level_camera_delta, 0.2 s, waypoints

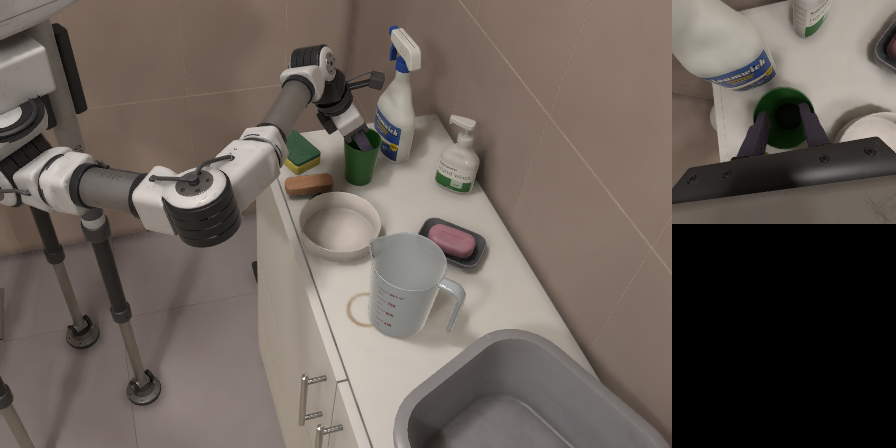R 115 892 1046, 47 87 17, 36 -1 -93, 41. Camera 988, 5 73 68, 100 -7 0

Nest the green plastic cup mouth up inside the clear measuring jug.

R500500500500500500501
